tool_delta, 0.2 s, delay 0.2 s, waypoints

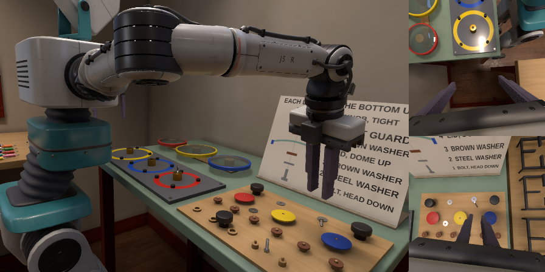R 253 202 511, 17 96 21, 51 10 -85, 24. L -453 173 1253, 11 99 -13, -73 0 -68, 128. Base. Camera 308, 1 19 98, 100 -4 0

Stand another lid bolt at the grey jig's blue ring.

R509499501504508485500 L500499500 B500500500
